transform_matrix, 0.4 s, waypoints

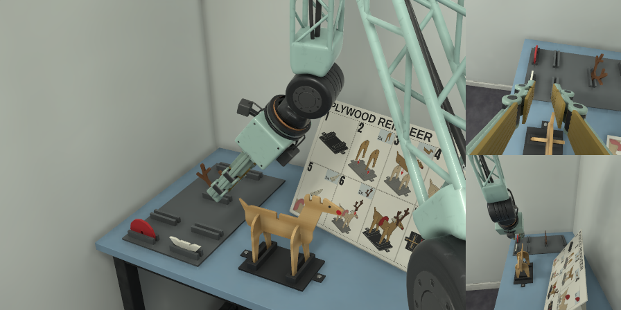R 657 -418 188, 65 1 -76, 2 -100 0, 34. Camera -16 448 845, 53 -71 -47, -82 -56 -8
matrix: 0.762 0.022 0.647 0.657 0.017 -1.000 0.014 -0.418 0.648 0.001 -0.762 0.188; gripper: 0.034

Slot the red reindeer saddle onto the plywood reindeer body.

matrix: 0.660 0.028 0.751 0.793 0.020 -1.000 0.020 -0.384 0.751 0.002 -0.661 0.116
